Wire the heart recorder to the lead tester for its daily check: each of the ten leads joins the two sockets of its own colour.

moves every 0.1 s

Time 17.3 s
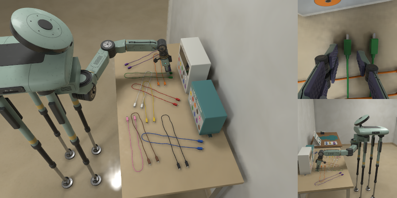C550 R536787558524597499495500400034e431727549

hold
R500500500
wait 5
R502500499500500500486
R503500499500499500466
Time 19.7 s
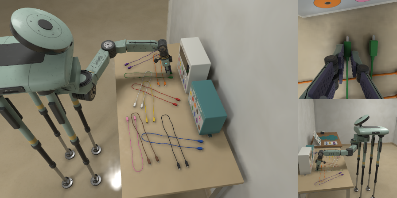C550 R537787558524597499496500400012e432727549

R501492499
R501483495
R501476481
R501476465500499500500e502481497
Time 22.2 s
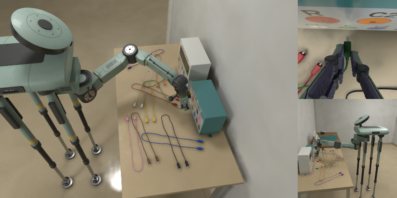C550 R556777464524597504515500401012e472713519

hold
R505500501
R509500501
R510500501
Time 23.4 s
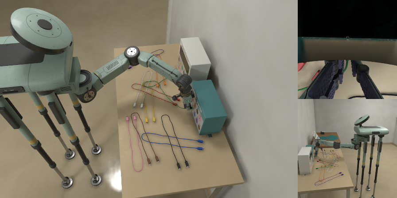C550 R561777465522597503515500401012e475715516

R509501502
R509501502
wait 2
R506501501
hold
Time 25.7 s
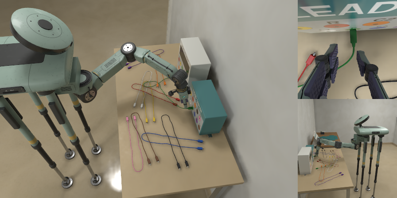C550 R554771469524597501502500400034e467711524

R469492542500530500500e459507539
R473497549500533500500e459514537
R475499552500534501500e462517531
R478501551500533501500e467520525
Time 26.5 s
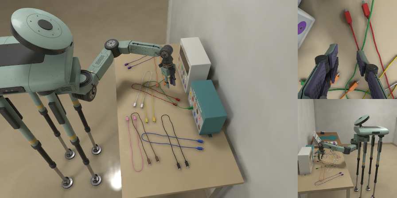C550 R535770511515597480420500440034e439723546

R486510549500533500500e492514505
R488512542501530500500e499511502
R490513535501526500500e500509501
R493512523501519500500
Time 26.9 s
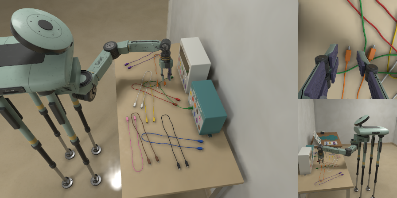C550 R529774529505597475402500479034e437729548

R496510513501511500500
R498507506501505500500
hold
hold
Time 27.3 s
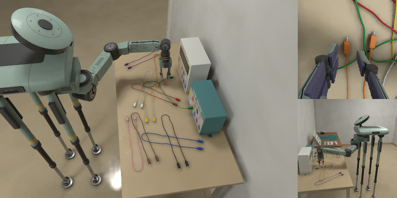C550 R528777533503597476401500490034e437730548

hold
R501509501
R501519501
R501521501
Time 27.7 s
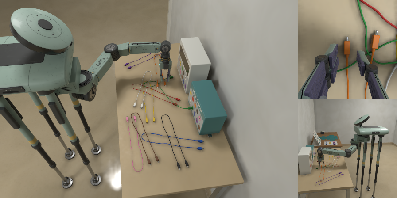C550 R528782533502597476401500490034e437732548

R500517500
R500511500
R500507500
R500503500
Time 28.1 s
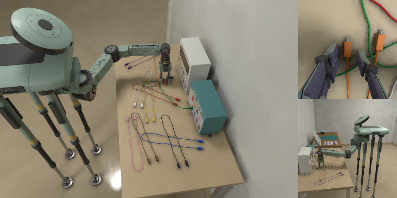C550 R529787533503597476401500489034e437736548

hold
hold
R500500500500500500466
hold
hold
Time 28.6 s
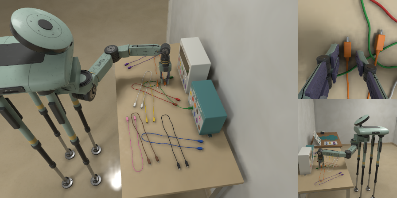C550 R528787533503597476401500489027e437736548

hold
hold
hold
hold
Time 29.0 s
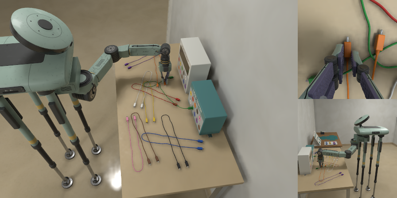C550 R528787533503597476401500489012e437736548

hold
hold
hold
R500493501500498500500e500493500
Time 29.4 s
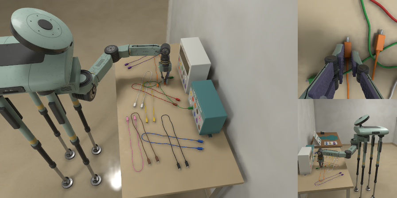C550 R528787533503597476401500489012e437736548

R500485503500495500500e498489501
R500480509500486500500e494488501
R501481515500476500500e489490503
R501485521500467500500e487491504
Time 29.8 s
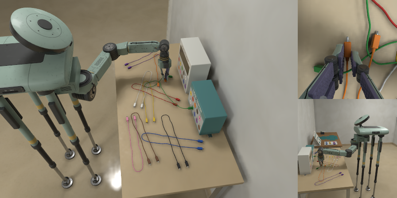C550 R529780537507597477405500470012e434732549

R503485523500463500500e485489504
R503491524500461500500e488490503
R505494525500461500500e490491502
R507497525500461500500e494494501
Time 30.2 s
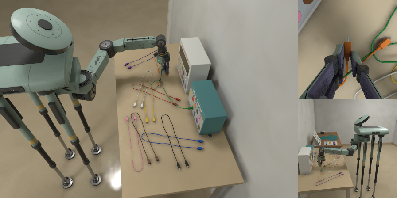C550 R530775547518597484435500424012e430727550

R509496525500461500500e498490499
R511500523500461500500
R515502522501462500500
R518504519501467500500
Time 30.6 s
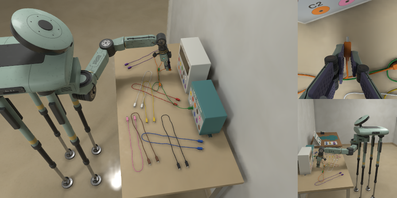C550 R535775557524597496486500401012e431724549

R519506514501473500500e518495493
R518505509500482500500
R514503505500492499500
R508502502500497499500
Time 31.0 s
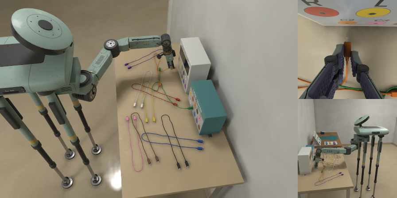C550 R542777561524597503514500401012e439724546

hold
hold
hold
R505499500
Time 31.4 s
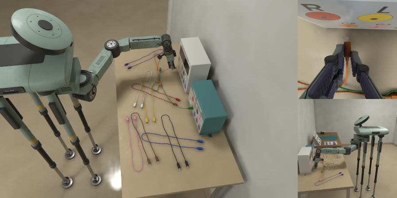C550 R543777562524597503515500401012e439724546

R511498500
R512499501
R509500501
R507500502501500500500
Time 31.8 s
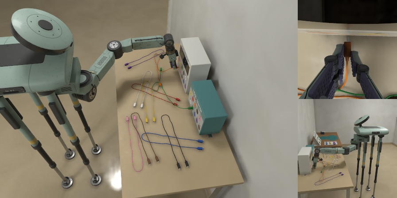C550 R547777562524597503515499401012e444724544

R508500501
R509500501
R510500501
R510500501
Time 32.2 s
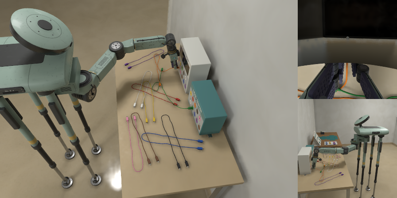C550 R549777562522598503515500401012e447725542

hold
R509501501
hold
R505501500
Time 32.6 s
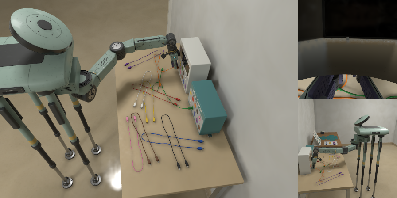C550 R549776562521598503515500401012e448725542

R502501500
R501501500
R501501500
hold
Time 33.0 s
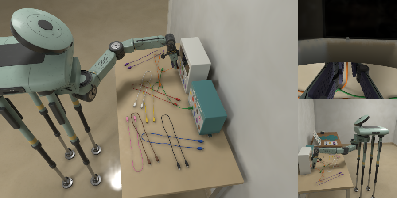C550 R549777562523597504515500401012e446725543

R501500499
hold
hold
R505500500
R509500501
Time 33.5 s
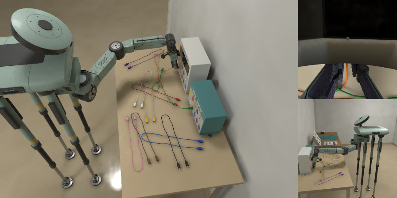C550 R549776562522597504515500401012e447725543

R510501501
R510501501
hold
hold
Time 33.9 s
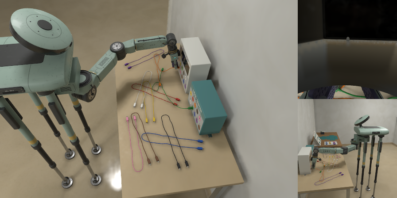C550 R550776563522598503515500401012e449725541

R503501500e496498503
R499501499e491496505
R498501499
hold
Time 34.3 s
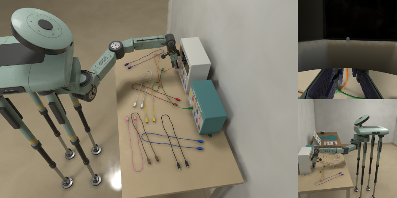C550 R550777562524597504515501401012e446724543

hold
R504500500
R508500500
R510501500
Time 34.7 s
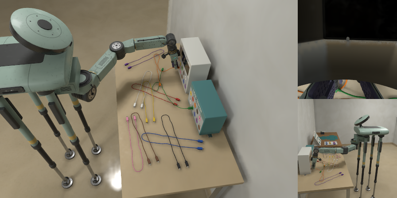C550 R550776562522597503515500401012e448724542

R510501501
hold
hold
R504501500
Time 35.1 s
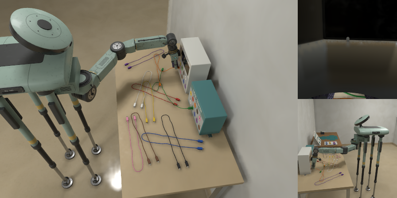C550 R550776563521598503515500401012e449724541

R499501499
R497501499
hold
hold
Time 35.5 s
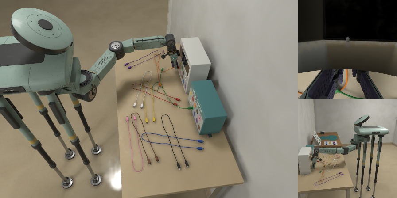C550 R550777562525597504515501401012e446724543

R504500500
R509500501
R511501501
R512501501
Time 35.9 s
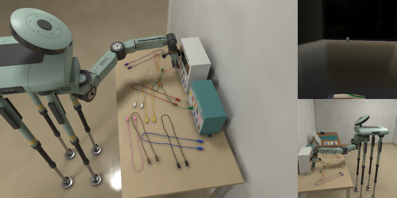C550 R550776563521598503515500401012e449725541

hold
hold
R505501500
R500501500
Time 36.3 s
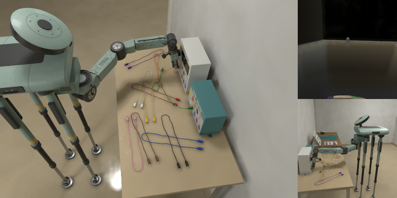C550 R550776562522597504515500401012e449725541

R499501499
hold
hold
R500500499499501500510
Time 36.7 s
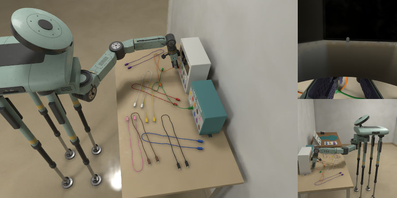C550 R550777562524597504515501401012e447725543

R500500499499501500509
hold
hold
R499499501500500500513
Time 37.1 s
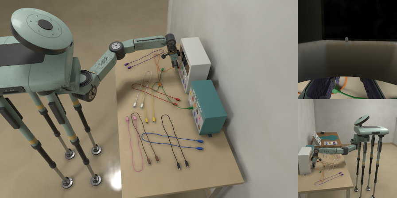C550 R550777562524597503514500401021e447725543

R498493500e498493500
R495487497
R486484485500501500500
R479485470500503500500
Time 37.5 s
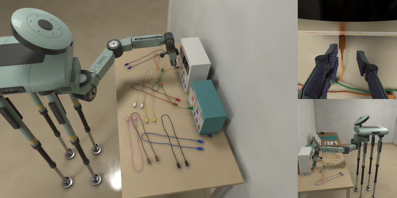C550 R546771558524597503513500401034e443722544

R480489457500507500500e475490509
R485492447500511500500e484490505
R491496443500513501500e493493501
R494499440499514501500e501497499
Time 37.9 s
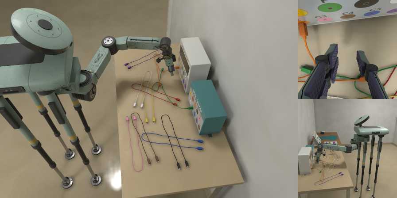C550 R540769536524597500498501400034e436718547

R497501441499514501500e504499498
R499502439499515500500e510499496
R500503442499515500500e513501495
R501505442499515500500e518503493
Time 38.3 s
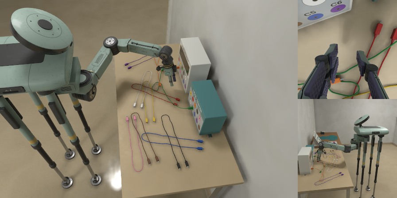C550 R539769511524597494476500403034e439717545

R503507442500515500500e521503491
R503509444500515500500e523506490
R503511451499513500500e521505490
R502512460499511500500
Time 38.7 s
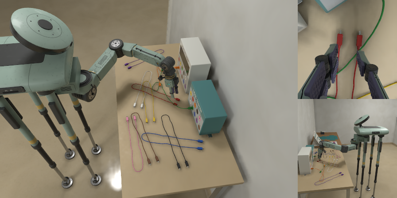C550 R540774489522597490457500409034e448719541

R501511474500507500500
R500511483
R500506493
hold
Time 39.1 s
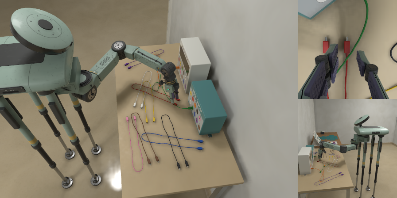C550 R540777482522597489453500412034e452721539

hold
hold
R500505501500501500486
R500510502
R500513502
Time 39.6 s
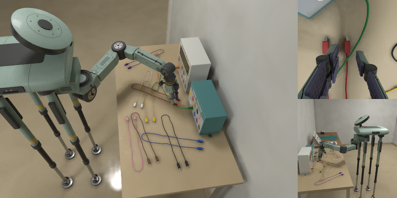C550 R540779483522597489453500412029e452722539

R500512501
R500512501
R500513501
R500512500e501504500
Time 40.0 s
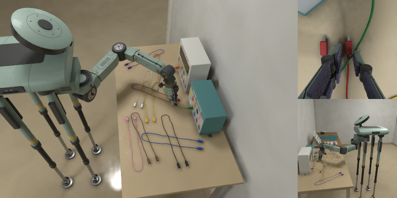C550 R540785483521597489453500412020e452725540

R500508500e500500500
hold
R500501500
hold
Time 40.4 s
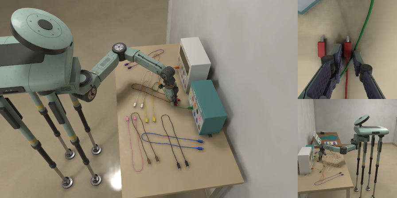C550 R540787483522597489453500412020e452725540

hold
hold
R500500499
R501500498500500500480
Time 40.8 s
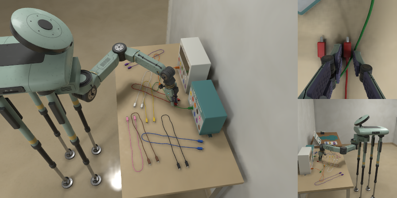C550 R540787483521597489453500412020e452726540

R501500498
hold
hold
hold
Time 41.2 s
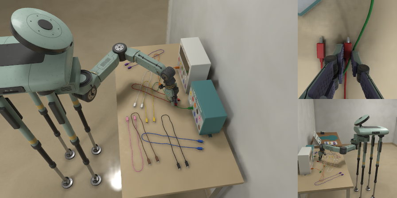C550 R541787482521597489453500412012e452726539

hold
hold
hold
R500492500
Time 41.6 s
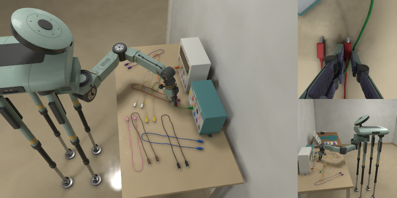C550 R541786482521597489453500412012e452726540

R499482503
R496473514500498500500
R492468526499496501500e482485508
R489469538499493501500e476483510
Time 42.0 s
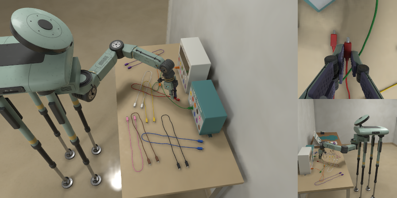C550 R538775490522597489456500410012e448721541

R488471548500490500500
R487477552500488500500
R487480555500486500500e471491510
R488484555500485501500e474490507
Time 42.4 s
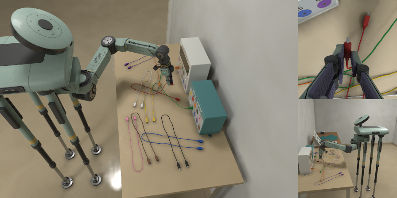C550 R533765513523597493474499403012e435717546

R490485556501485500500e479491505
R492488556501485500500e480496505
R493490557501485500500e486495503
R495492559500485500500e490497502
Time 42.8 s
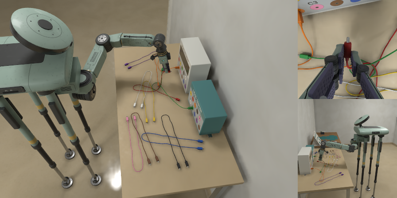C550 R530760537524597499496500400012e427714549

R499494558500486500500e496499501
R504498557501487500500e505500499
R511501554501489500500e514502497
R519506545501493500500e524505494
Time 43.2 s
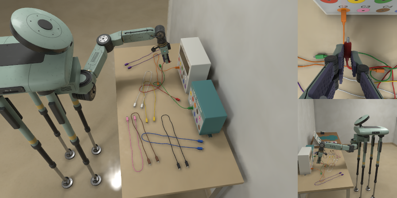C550 R532759561524597502514499401012e428715548

R525509533
R524508517
R518505507
R510502501
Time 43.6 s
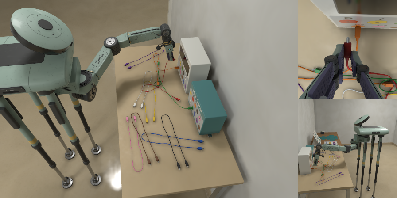C550 R541762568523597503514499401012e439717545

hold
R501500500
hold
R501500500
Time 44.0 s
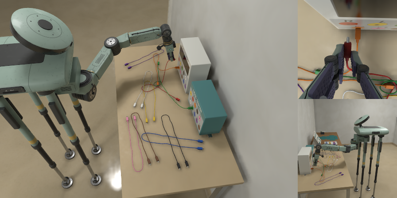C550 R541762568524597503514500401012e440718545

R504500500500500502500
R507500500500500504500
R509501500500500505500
R509501501500500504500
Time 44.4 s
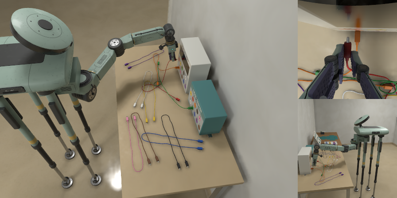C550 R544762568518598503514500401012e446717541

R508500501
R508500501500500501500
R508500501
R508500501
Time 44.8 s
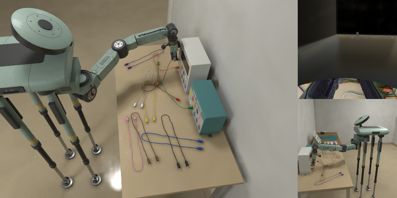C550 R547762569516599503515500401012e453718538

R505499501501500498500
R504498500501500496500
R503497500500500495500
R504497500500500495500
